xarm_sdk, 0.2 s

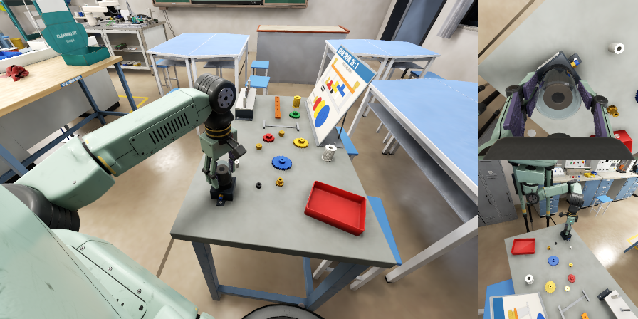R 529 302 84, 0 0 -100, 98 -20 0, 65. Base. Camera 226 46 494, 63 40 -67, 54 -84 0
arm.set_servo_cartesian([529.5, 301.7, 84.4, 179.9, 0.2, 78.7])
arm.set_gripper_position(462)
base.move(0.0, 0.0, 0.0)

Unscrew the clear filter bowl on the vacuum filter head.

arm.set_servo_cartesian([529.3, 301.8, 84.4, 179.9, 0.2, 72.2])
arm.set_gripper_position(179)
base.move(0.0, 0.1, 0.0)
